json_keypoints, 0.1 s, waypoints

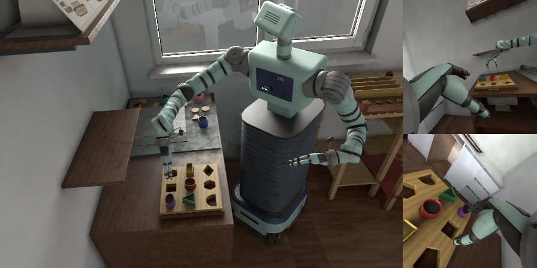R 655 -150 132, -1 1 -100, 71 71 0, 64, tips 13 1 105, 20 78 106, 5 77 105. L 309 249 163, 27 -74 -62, -84 14 -53, 81, tips 13 10 103, 18 -89 104, 3 -90 105. Base. Camera 1148 553 1005, -55 -55 -63, -67 74 -6
{"right": {"points": [657.0, -151.4, 252.0, 625.4, -180.0, 132.2, 685.0, -120.5, 131.9], "thumb": [12.7, 0.8, 105.0], "index": [19.7, 77.7, 105.6], "middle": [5.2, 77.4, 105.3]}, "left": {"points": [276.7, 337.7, 236.9, 266.8, 255.7, 136.4, 351.0, 241.9, 189.6], "thumb": [12.8, 10.3, 103.3], "index": [17.8, -89.0, 104.3], "middle": [3.4, -89.5, 105.2]}, "base": [0.0, 0.0, 0.000]}

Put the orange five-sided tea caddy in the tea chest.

{"right": {"points": [635.3, -198.6, 257.3, 600.3, -222.6, 137.5, 667.2, -172.2, 137.1], "thumb": [12.9, 0.7, 105.0], "index": [19.6, 77.9, 105.6], "middle": [5.2, 77.6, 105.3]}, "left": {"points": [277.0, 338.1, 236.7, 266.9, 255.9, 136.3, 351.2, 242.3, 189.4]}, "base": [0.1, 0.1, 0.000]}
